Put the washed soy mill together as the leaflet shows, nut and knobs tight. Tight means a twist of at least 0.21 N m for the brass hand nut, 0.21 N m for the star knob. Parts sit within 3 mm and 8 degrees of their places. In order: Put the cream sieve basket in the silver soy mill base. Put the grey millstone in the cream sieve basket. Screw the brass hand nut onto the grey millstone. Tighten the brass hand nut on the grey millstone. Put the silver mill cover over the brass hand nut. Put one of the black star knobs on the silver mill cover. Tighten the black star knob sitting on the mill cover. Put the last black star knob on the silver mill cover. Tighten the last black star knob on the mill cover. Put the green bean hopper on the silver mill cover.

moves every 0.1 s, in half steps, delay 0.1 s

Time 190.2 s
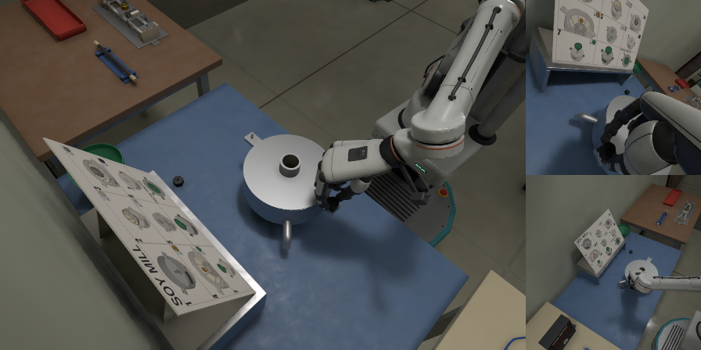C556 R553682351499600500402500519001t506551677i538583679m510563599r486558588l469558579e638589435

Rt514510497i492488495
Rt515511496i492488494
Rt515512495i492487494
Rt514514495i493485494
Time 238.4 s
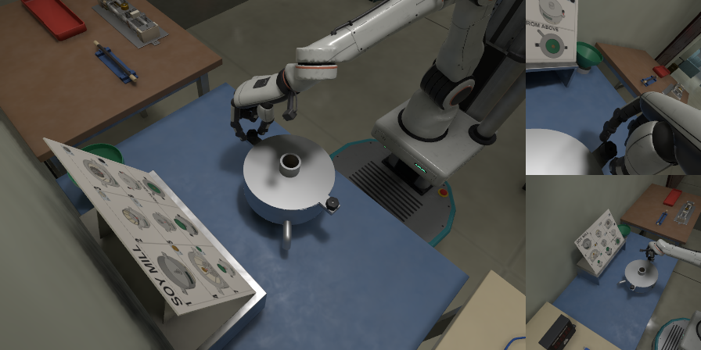C556 R503682403500600500407500536000t504551676i541582678m509564599r486558588l469557579e625591441

Rt513510499i493488496
Rt513509499i494489496
Rt514509498i493489495
Rt514509497i492489495
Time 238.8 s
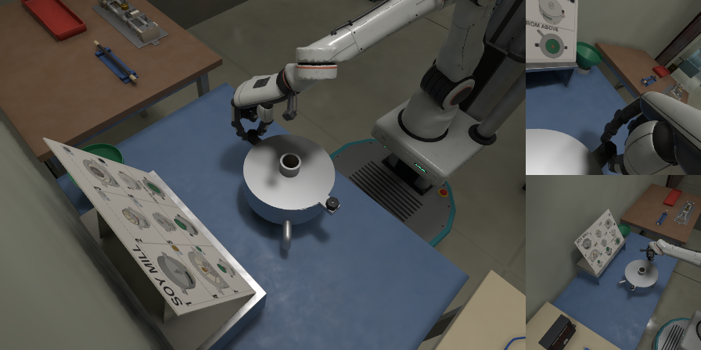C556 R503682403500600500407500536001t506550677i538583678m509564599r486558588l469557579e625591441

Rt515510496i491489494
Rt516512496i491488495
Rt516514495i492486494
Rt514516495i494485495
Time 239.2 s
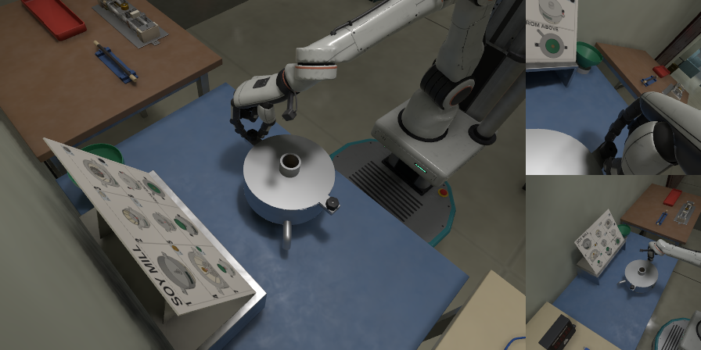C556 R503682403500600500407500536010t515544677i528588678m509564599r486558588l469557579e625591440

Rt511517494
Rt503500499i498501500
Rt501497499i499504500
Rt500496500i499505500
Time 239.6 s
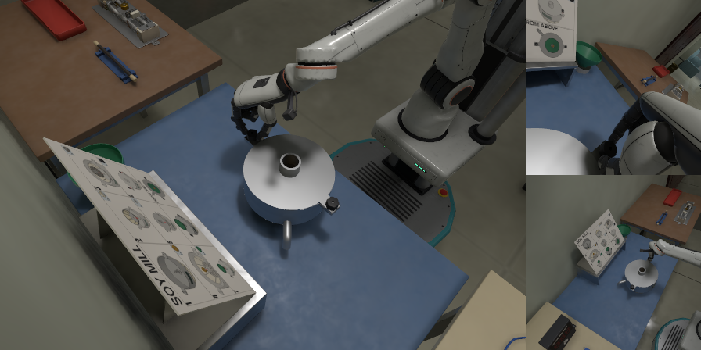C556 R503682404500600500407500536013t524543676i522590678m510564599r486558588l469557579e625591441

Rt496497500i503503500
Rt488500500i511500500
Rt481505500i517494500
Rt481509500i517491500
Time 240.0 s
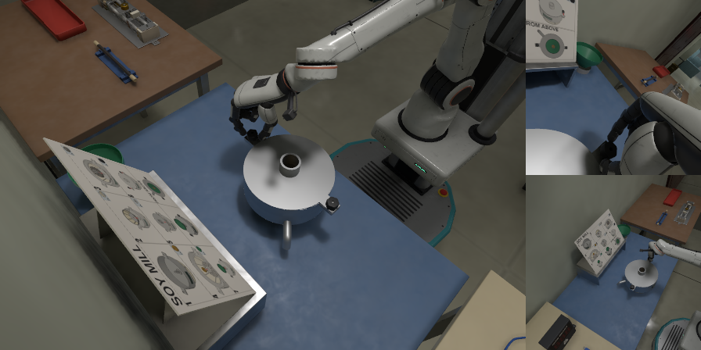C556 R503682403500600500407500536017t516540676i529593678m509564599r486558588l469557579e625591440

Rt490510500i509490499
Rt502513499i500488498
Rt511515498i493485496
Rt512514498i492486496
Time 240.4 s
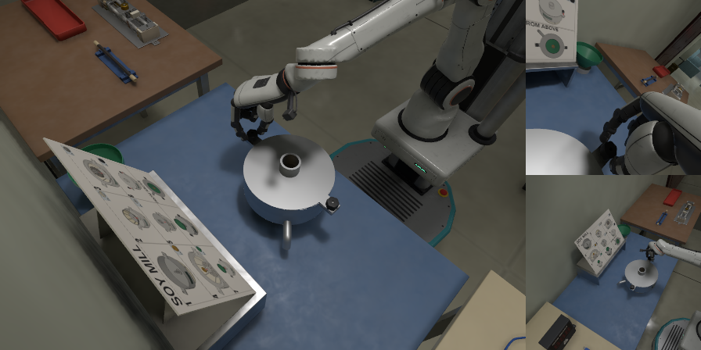C556 R503682403500600500407500536000t503551676i541581677m509564599r486558588l469557579e625591441

Rt513509499i493489496
Rt514509499i493490496
Rt515509497i493490495
Rt515510497i492489495
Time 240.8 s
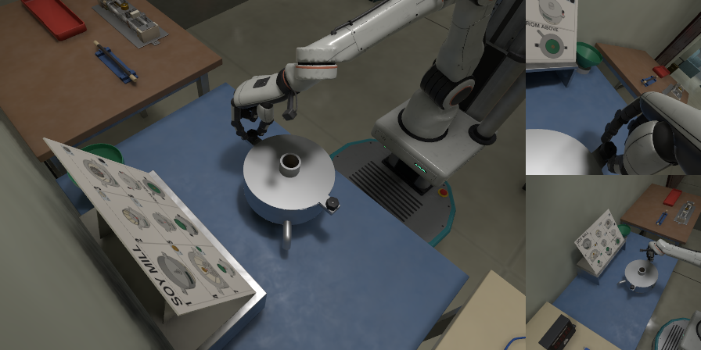C556 R503682403500600500407500536004t508548677i536584678m509564599r486558588l469557579e625591441

Rt515512495i492488494
Rt515513495i492487494
Rt514515495i494486495
Rt512517495i496485495
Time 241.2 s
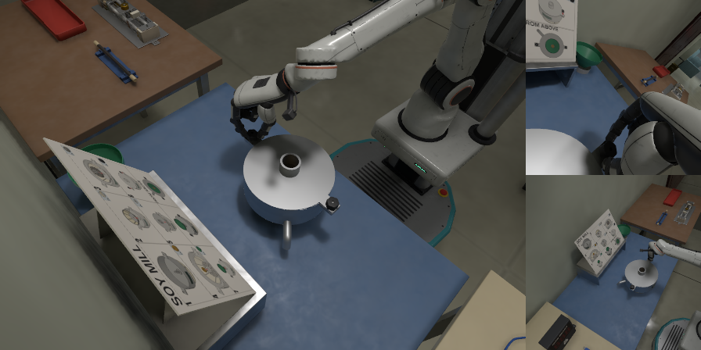C556 R503682404500600500407500536010t517544676i527588678m509564599r486558588l469557579e625591441

hold
Rt503498499i497502500
Rt502495499i499505500
Rt499496500i500505500
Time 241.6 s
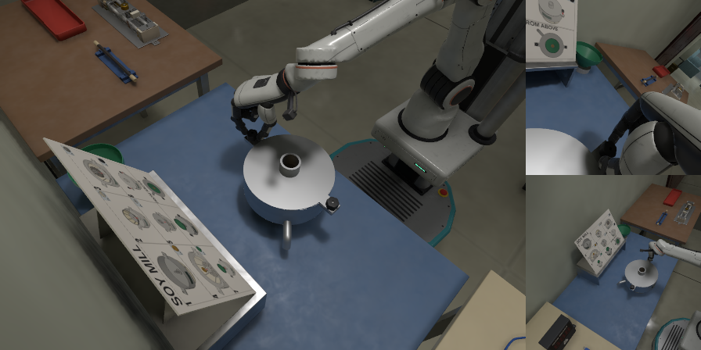C556 R503682404500600500407500536013t523542676i522590678m510564599r486558588l469557579e625591441

Rt491498500i508502500
Rt483504500i515497500
Rt480509500i518492500
Rt486510500i512490500
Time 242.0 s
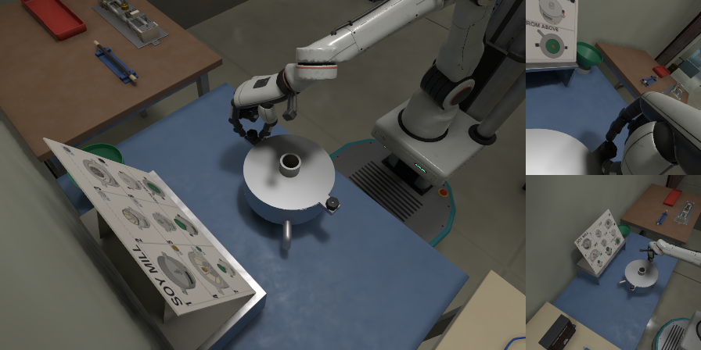C556 R503682403500600500407500536015t511541676i533592678m509564599r486558588l469557579e625591440

Rt497511500i503489499
Rt508514499i495486497
Rt512515498i492485495
Rt513509499i493489496
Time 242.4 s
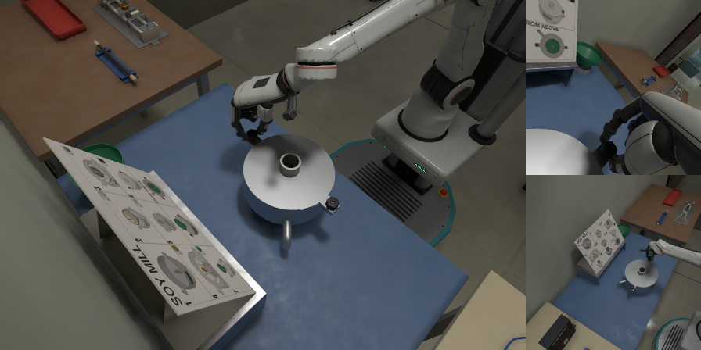C556 R503682403500600500407500536000t504552676i540581677m509564599r486558588l469557579e625591440

Rt514508499i494490496
Rt514508498i493490496
Rt515510497i493489495
Rt515511496i492489495
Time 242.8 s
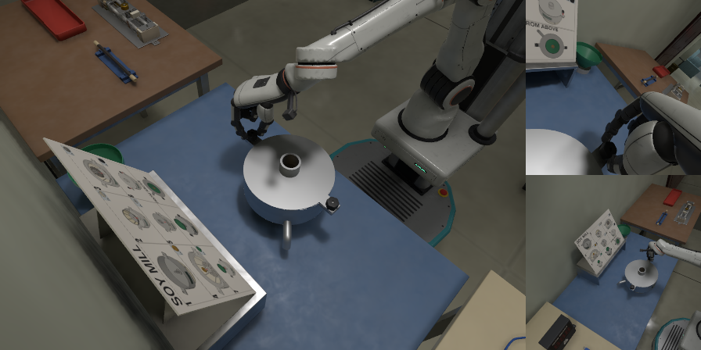C556 R503682403500600500407500536004t508549677i536584678m509564599r486558588l469557579e625591441

Rt515513495i492488494
Rt515514495i492486495
Rt514516495i494485495
hold
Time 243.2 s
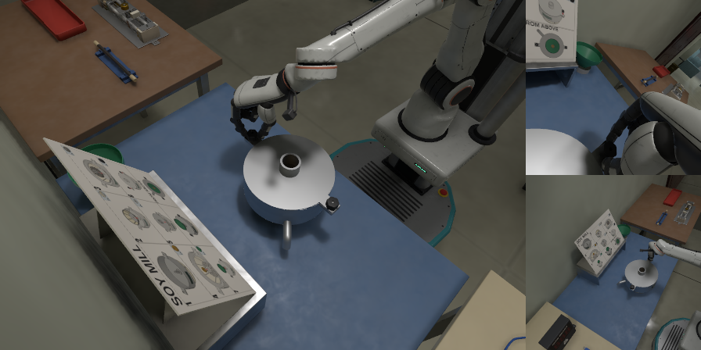C556 R503682404500600500407500536011t518544677i525589678m509564599r486558588l469557579e625591441

Rt505500499i498501500
Rt502496499i499504500
Rt501496499i499505500
Rt495498500i505503500
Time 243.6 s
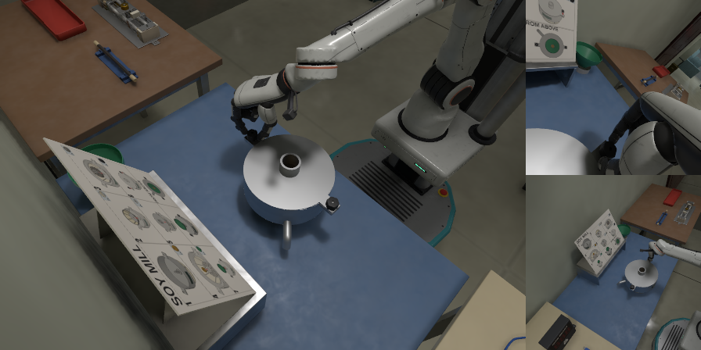C556 R503682403500600500407500536016t523541676i521592678m510564599r486558588l469557579e625591441

Rt486501500i513499500
Rt480507500i518493500
Rt483510500i516491500
Rt493511500i507490499
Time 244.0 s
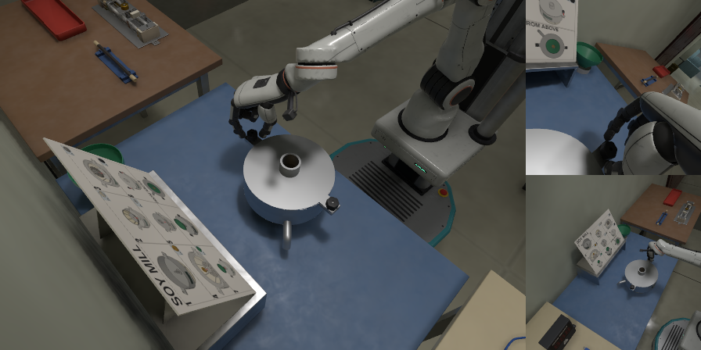C556 R503682403500600500407500536012t507543676i537590678m509564599r486558588l469557579e625591440

Rt504513499i497488497
Rt511515498i492485495
Rt514509499i493488496
Ri494489497
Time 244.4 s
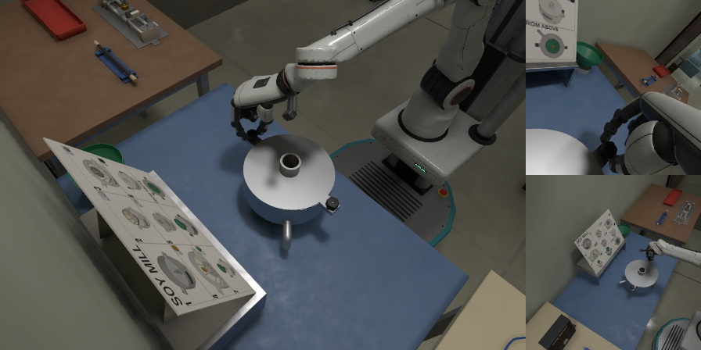C556 R503682403500600500407500536000t504552676i539582677m509564599r486558588l469557579e625591440

Rt514508498i494489496
Rt514510497i493489495
R502500500t515511496i492489494
Rt516512496i491489495
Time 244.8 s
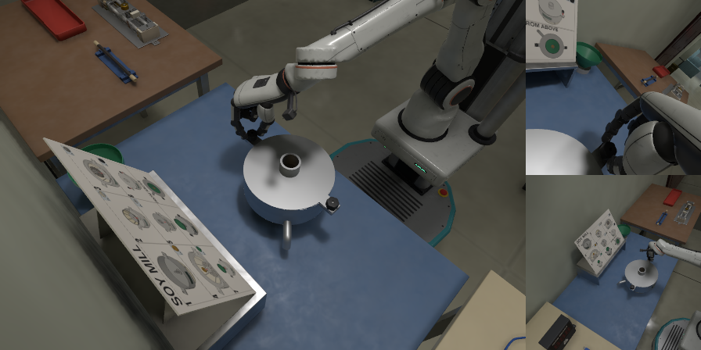C556 R503682403500600500407500536004t508548676i536584678m509564599r486558588l469557579e625591441

Rt516513495i491487495
Rt515515495i493486495
Rt513517495i496484495
Rt505500500i497500500
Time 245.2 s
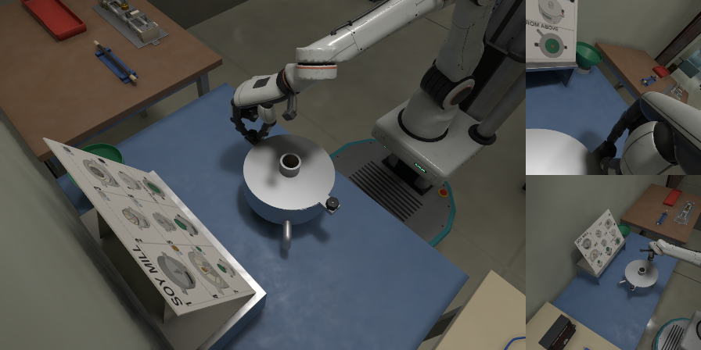C556 R503682404500600500407500536012t520543676i524589678m509564599r486558588l469557579e625591441

Rt502498499i498503500
Rt501496500i499505500
Rt498497499i502503499
Rt489499500i509501500
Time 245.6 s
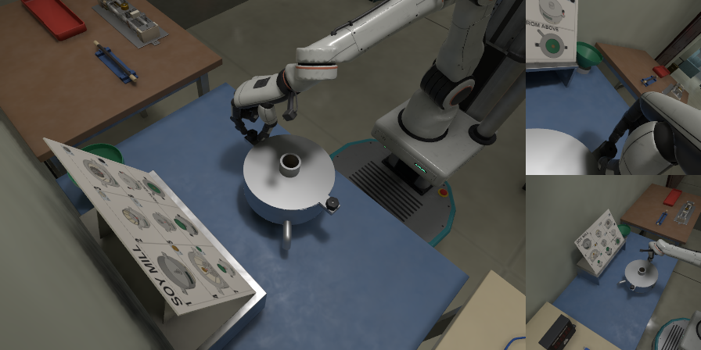C556 R503682403500600500407500536016t524541676i521593678m510564599r486558588l469557579e625591441

Rt482504500i517496500
Rt481509500i518491500
Rt488510500i511490500
Rt500512499i501489498
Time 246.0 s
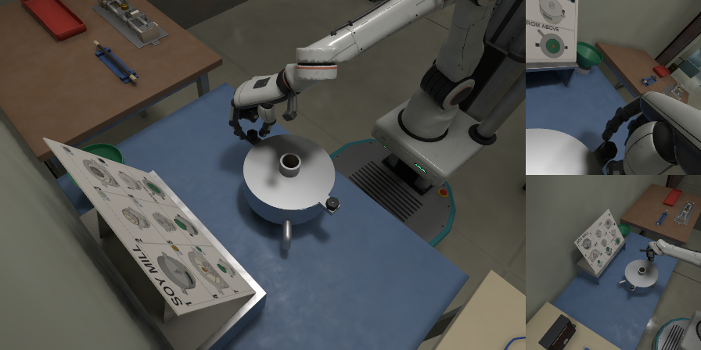C556 R503682403500600500407500536009t504545676i540587678m509564599r486558588l469557579e625591440

Rt509514499i494486497
Rt512515498i492485495
Rt513509499i493489496
Rt514509499
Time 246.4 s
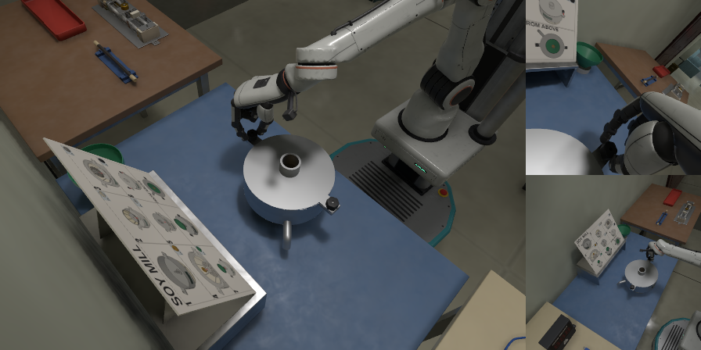C556 R503682403500600500407500536000t504551676i539582678m509564599r486558588l469557579e625591440

Rt515509498i493490496
Rt515511497i492489495
Rt515512496i491488495
Rt515513495i491487494
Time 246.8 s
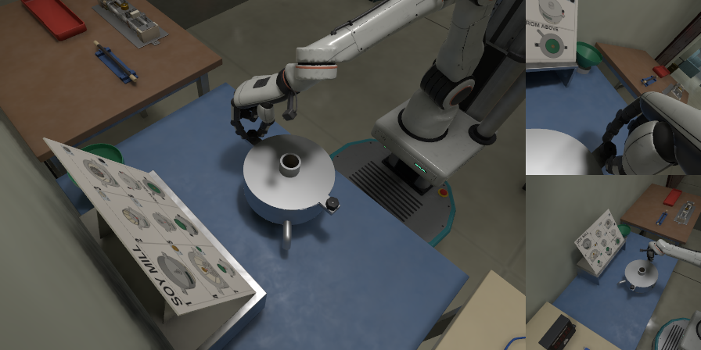C556 R503682403500600500407500536008t512546677i533587678m509564599r486558588l469557579e625591441

Rt514515494i493486494
Rt512516494i495485494
Rt509517494i498484495
Rt503499500i498502500
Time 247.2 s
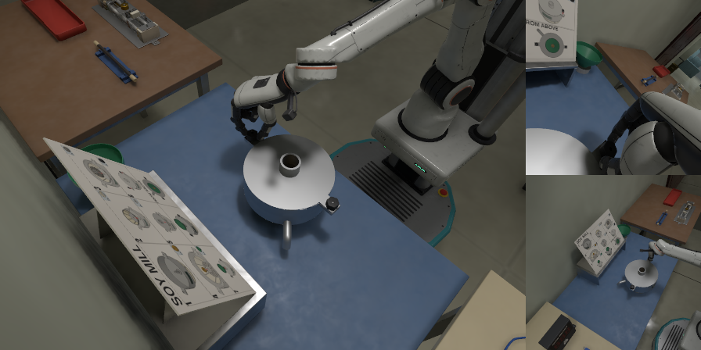C556 R503682404500600500407500536011t522544676i523589677m509564599r486558588l469557579e625591441

Rt501496500i499505500
Rt500496500
Rt493497500i506502500
Rt485502500i514498500
